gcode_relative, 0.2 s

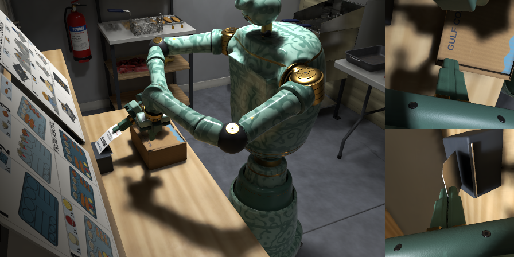R 625 -120 139, 91 7 -42, -41 -3 -91, 0. L 519 -17 145, 1 -34 -94, -100 -3 0, 0. Base. Camera 827 1051 867, -34 -78 -53, -91 41 0

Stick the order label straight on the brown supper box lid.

T1 G91 G1 X-35.9 Y-1.3 Z17.1 A0.3 B-4.1 C0.1 S0.0
